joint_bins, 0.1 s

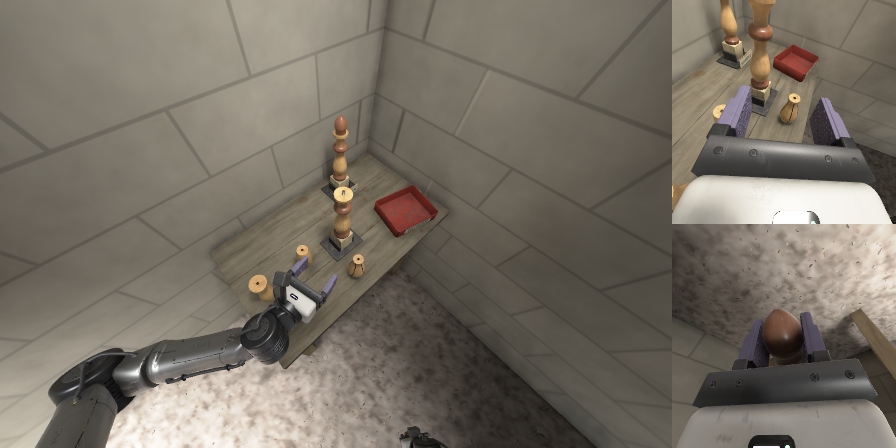R joints -9 38 -82 82 -7 -43 85, -6 -241 449, 0 0 -100, -8 100 0, 40. L joints 35 39 -74 134 -22 -51 -113, 418 25 951, 79 -59 -18, -60 -80 0, 73. Torso joints 333. Base. Head -4 58. Camera 229 -5 1468, 53 -4 -85, -7 -100 0

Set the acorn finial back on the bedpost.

128 128 128 128 128 128 128 81 128 128 128 128 128 128 128 199 128 138 114 128 128 128
